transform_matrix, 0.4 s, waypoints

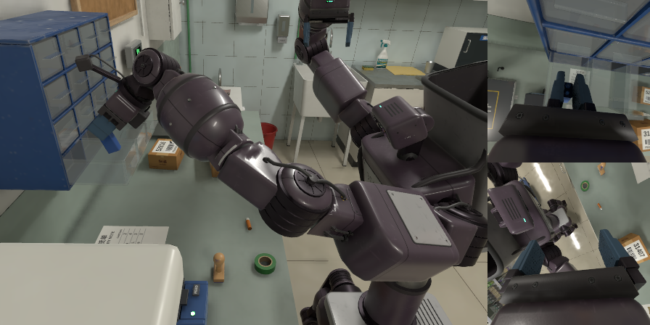R 358 -163 587, 5 43 -90, 95 -31 -10, 94. L 869 98 443, 72 -1 -70, -2 -100 -1, 17. Camera 608 722 733, -5 -86 -50, -100 3 4
right matrix: 0.321 0.946 0.052 0.358 0.846 -0.311 0.433 -0.163 0.426 -0.095 -0.900 0.587; gripper: 0.094
left matrix: 0.695 -0.015 0.719 0.869 -0.014 -1.000 -0.007 0.098 0.719 -0.005 -0.695 0.443; gripper: 0.017

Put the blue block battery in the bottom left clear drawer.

left matrix: 0.690 -0.011 0.724 0.872 -0.005 -1.000 -0.010 0.098 0.724 0.003 -0.690 0.392; gripper: 0.000
